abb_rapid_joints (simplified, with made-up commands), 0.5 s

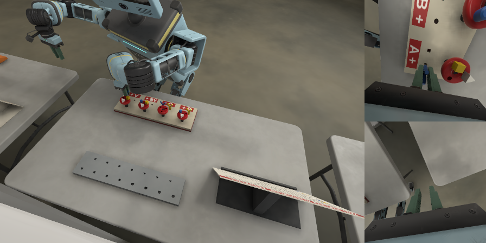R joints 124 80 -76 123 -82 103 -146, 400 -391 180, 0 -1 -100, 16 -99 1, 22. L joints 136 9 -108 129 -90 70 48, 298 11 60, 1 1 -100, 94 34 1, 12. Torso joints 317. Base. Camera 745 686 788, -52 -33 -79, -59 80 6
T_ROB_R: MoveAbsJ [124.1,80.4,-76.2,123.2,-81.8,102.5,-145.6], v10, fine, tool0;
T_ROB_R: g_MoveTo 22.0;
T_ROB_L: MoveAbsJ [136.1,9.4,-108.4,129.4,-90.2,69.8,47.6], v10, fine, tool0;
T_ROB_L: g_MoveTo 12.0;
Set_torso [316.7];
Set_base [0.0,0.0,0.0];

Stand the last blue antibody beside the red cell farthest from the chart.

T_ROB_L: MoveAbsJ [134.8,9.4,-109.9,129.5,-92.4,69.2,47.6], v30, fine, tool0;
T_ROB_L: g_MoveTo 0.4;
Set_base [-0.1,0.0,0.0];
